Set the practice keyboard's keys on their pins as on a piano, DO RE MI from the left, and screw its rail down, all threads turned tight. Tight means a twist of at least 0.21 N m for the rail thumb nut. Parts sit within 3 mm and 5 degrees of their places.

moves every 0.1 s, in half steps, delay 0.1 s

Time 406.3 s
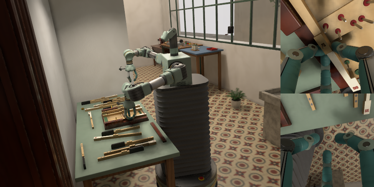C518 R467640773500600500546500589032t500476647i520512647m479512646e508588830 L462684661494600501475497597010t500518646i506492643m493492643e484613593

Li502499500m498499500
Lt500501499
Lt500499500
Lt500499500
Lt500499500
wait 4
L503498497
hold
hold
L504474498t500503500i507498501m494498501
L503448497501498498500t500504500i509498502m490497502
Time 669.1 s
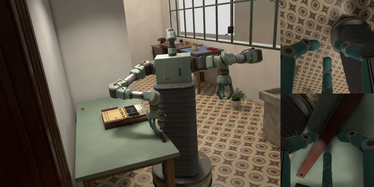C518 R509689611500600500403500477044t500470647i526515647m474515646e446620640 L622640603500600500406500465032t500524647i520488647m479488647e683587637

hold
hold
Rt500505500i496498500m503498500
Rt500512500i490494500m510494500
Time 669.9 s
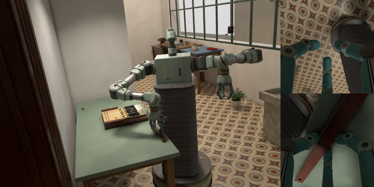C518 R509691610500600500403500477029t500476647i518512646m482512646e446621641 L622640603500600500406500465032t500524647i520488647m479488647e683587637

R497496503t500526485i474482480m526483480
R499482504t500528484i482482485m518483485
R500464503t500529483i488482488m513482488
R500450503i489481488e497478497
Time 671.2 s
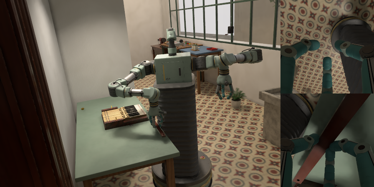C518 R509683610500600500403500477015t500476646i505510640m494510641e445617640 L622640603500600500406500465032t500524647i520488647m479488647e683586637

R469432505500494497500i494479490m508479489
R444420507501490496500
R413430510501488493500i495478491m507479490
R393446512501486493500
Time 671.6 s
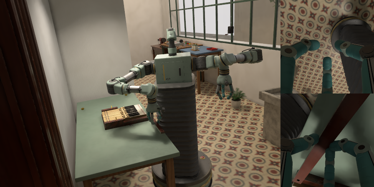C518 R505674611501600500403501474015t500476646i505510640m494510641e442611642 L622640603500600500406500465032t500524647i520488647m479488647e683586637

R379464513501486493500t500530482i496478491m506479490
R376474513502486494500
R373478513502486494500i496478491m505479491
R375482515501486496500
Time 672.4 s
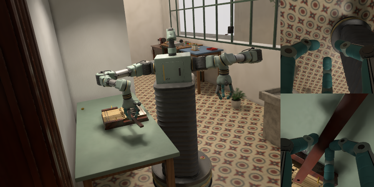C518 R468664614508600502409508459015t500475646i506509641m493509641e421602669 L622640603500600500406500465032t500524647i520488647m479488647e683587637

R462492505500498500500
Ri499478492m502478491
hold
hold
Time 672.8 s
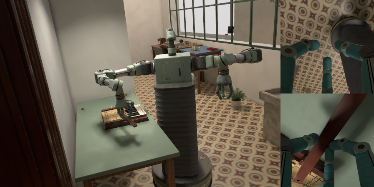C518 R459663615509600503410509458015t500475646i506509641m493509641e418601674 L622640603500600500406500465032t500524647i520488647m479488647e683586637

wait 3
R503498503t500532481m501478492
R504498501
hold
hold
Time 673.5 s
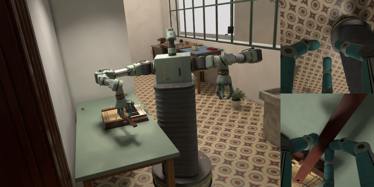C518 R459663615508600503410509458015t500475646i506509641m493509641e419601674 L622640603500600500406500465032t500524647i520488647m479488647e683586637

hold
hold
B496499500
B486495500
B475491500
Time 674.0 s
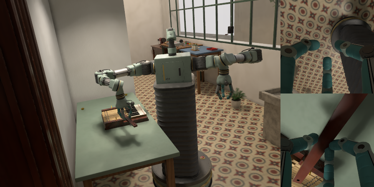C518 R459663615508600503410509458015t500475646i506509641m493509641e419601674 L622640603500600500406500465032t500524647i520488647m479488647e683586637

B473489500
B482493500
B489495496
B484493489
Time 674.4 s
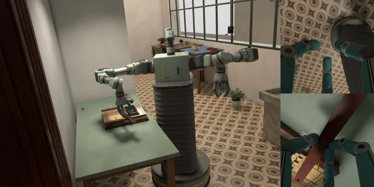C518 R457662627508600502410508458015t500475646i506509641m493509641e417601685 L620639615500600499406500465032t500524647i520488647m479488647e682586647

B471487479
Rt500533480i500478493 B458481470
B448477464
B443476462
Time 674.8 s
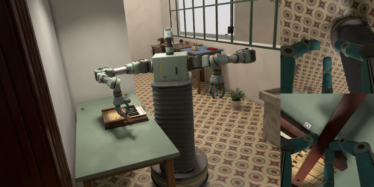C518 R451664638508600504408509462015t500475646i506509641m493509641e413601702 L613641618500600501405500470032t500524647i520488647m479488647e675587652

B446477463
B454480468
B467485476
B481492487
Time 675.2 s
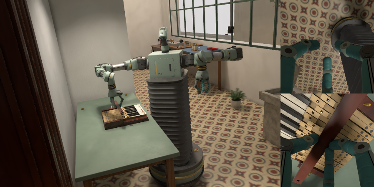C518 R437663678509600500404509472015t500475646i507509641m493509641e407601741 L596639641500600499402500480032t500524647i520488647m479488647e663586663

hold
hold
Rm500478493
hold
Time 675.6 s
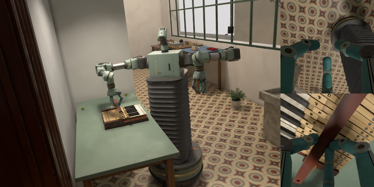C518 R436663683509600501404509474015t500475646i507509641m493509641e407601748 L594640642500600500402500482032t500524647i520488647m479488647e660587665

hold
hold
hold
R500498500
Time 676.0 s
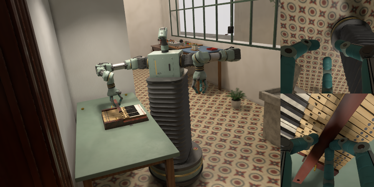C518 R436663684509600501404509474015t500475646i507509641m493509641e407601749 L594639643500600500402500482032t500524647i520488647m479488647e660586666

hold
hold
hold
hold
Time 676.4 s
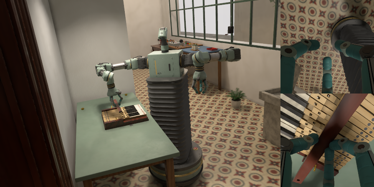C518 R436663683509600501404509474015t500475646i507509641m493509642e407601749 L594640642500600500402500482032t500524647i520488647m479488647e660586666

R502520504
R502540504
R502542504500498500500
hold
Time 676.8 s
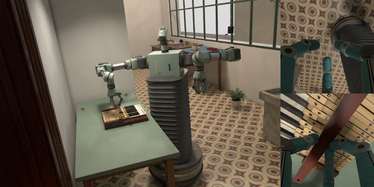C518 R436666683509600501404509474015t500475646i507509641m493509642e407602749 L594640643500600500402500482032t500524647i520488647m479488647e660586666

hold
hold
hold
R500498503
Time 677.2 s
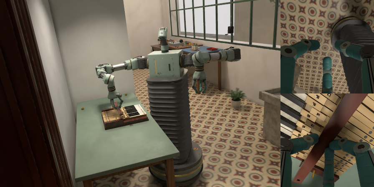C518 R436669684509600501404509474015t500475646i507509641m493509642e407604749 L594640643500600500402500482032t500524647i520488647m479488647e660586666

hold
hold
R499498502
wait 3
R494496500
R486496498499502502500
R474496496497502503500
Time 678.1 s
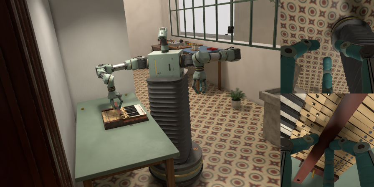C518 R435670684509600501404509474015t500475646i507509641m493509642e407604749 L594640643500600500402500482032t500524647i520488647m479488647e660586666

R465496494496502505500
R464496493496502505500
R464498493496502505500
R473500495
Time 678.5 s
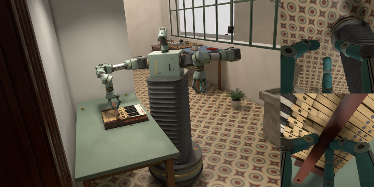C518 R430669682507600499403506475015t500475646i507509641m493509642e406603750 L594640643500600500402500482032t500524647i520488647m479488647e660586666

R481502497
R490504499
R496504502497502500500
R499504502
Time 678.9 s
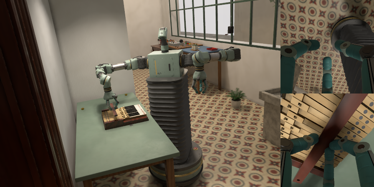C518 R427670681506600498403505475015t500475646i507509641m493509642e406603751 L594640643500600500402500482032t500524647i520488647m479488647e660586666

R500504503
hold
R502502501498500499500
R502502501
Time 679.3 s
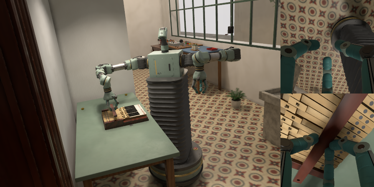C518 R426671681506600497403505476015t500475646i507509641m493509642e406604751 L594640643500600500402500482032t500524647i520488647m479488647e660586666

hold
R500498503
hold
hold
hold
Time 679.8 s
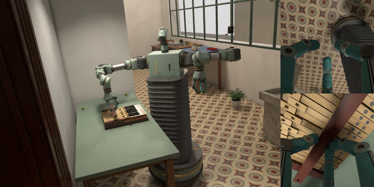C518 R426672681506600497403505476015t500475646i507509641m493509642e406604752 L594640643500600500402500482032t500524647i520488647m479488647e660586666

hold
hold
R503496503
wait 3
R502500501
R500502500502500501500
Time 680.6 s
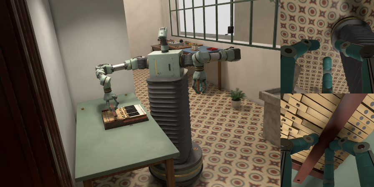C518 R427671681506600497403505476015t500475646i507509641m493509642e406604752 L594640643500600500402500482032t500524647i520488647m479488647e660586666

R500504500
R502504501
R502504501503500500500
R502504501
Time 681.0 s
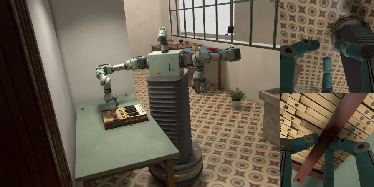C518 R427672681506600498403505476015t500475646i507509641m493509642e406605751 L594640643500600500402500482032t500524647i520488647m479488647e660586666

R500502503503500500500
R502500501502500501500
hold
hold
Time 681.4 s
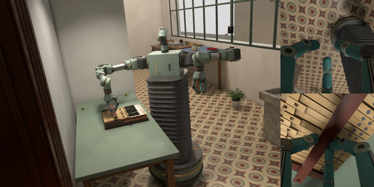C518 R427673681506600499403505476015t500475646i507509641m493509642e406605750 L594640643500600500402500482032t500524647i520488647m479488647e660586666

hold
R500500503
R500504503
R500508503
R502512501502500501500
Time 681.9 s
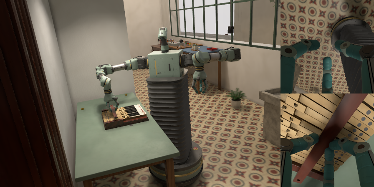C518 R427674681505600499403505476015t500475646i507509641m493509642e406605750 L594640643500600500402500482032t500524647i520488647m479488647e660586666

R502514501
R502514501
R502512501
R500508503
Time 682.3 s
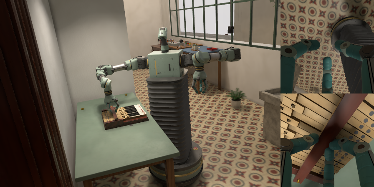C518 R427676681505600500403505476015t500475646i507509641m493509642e407606749 L594640643500600500402500482032t500524647i520488647m479488647e660586666

hold
hold
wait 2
R502498501t500518492i497493497m503493497
Rt500500501i499500500m501500500
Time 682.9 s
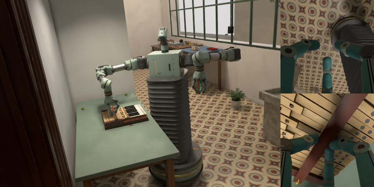C518 R427678681505600500403505476015t500475646i507509641m493509642e407607749 L594640643500600500402500482032t500524647i520488647m479488647e660586666

Rt500498500i501501500m499501500
Rt500497500i503500500m497500500
Ri503500500m497500500
hold
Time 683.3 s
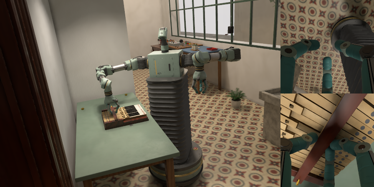C518 R427678681505600500403505476020t500472646i507511642m492511642e407607749 L594640643500600500402500482032t500524647i520488647m479488647e660586666

hold
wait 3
R500474503t500495500i510504502m490504502
R496450505500504500500t500493500i513504503m487504503
R480424520500520500500t500495501i514504504m487504504
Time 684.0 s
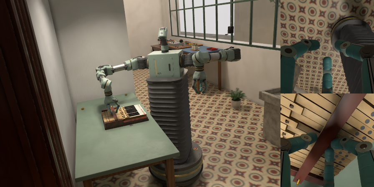C518 R427677681505600500403505476024t500471646i511511642m489511642e407606749 L594640643500600500402500482032t500524647i520488647m479488647e660586666

R459416542500540500500t500500501i510502503m491502503
R435434568500570500500t500503501m494502502
R415460588502596501500t500503500i503501501
R403484602502612501500
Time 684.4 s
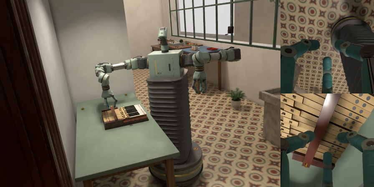C518 R421665686505600499400505494044t500467647i525515646m475515646e405602756 L594640643500600500402500482032t500524647i520488647m479488647e660586666

R398494605502620501500m499500500
R398496605502620501500
R396496604502622501500i501500500
R398496602502620501500
